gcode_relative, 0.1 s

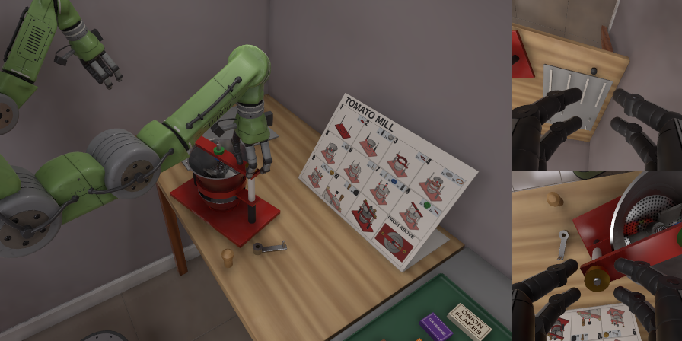R 594 -217 221, 0 0 -100, 38 93 0, 39, tips 19 -27 147, 18 27 147, -18 27 147, -18 -28 147. L 527 293 300, 31 -1 -95, 1 100 -1, 33, tips 19 25 146, 18 -24 147, -18 -24 146, -18 25 147. Base. Camera 101 -698 794, 55 52 -65, 68 -73 0

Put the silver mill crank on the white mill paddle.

T1 G91 G1 X-2.1 Y-5.0 Z9.2 A0.0 B0.0 C-2.0 S41.4
T2 G91 G1 X0.2 Y-10.0 Z0.0 A0.0 B0.0 C0.0 S43.5
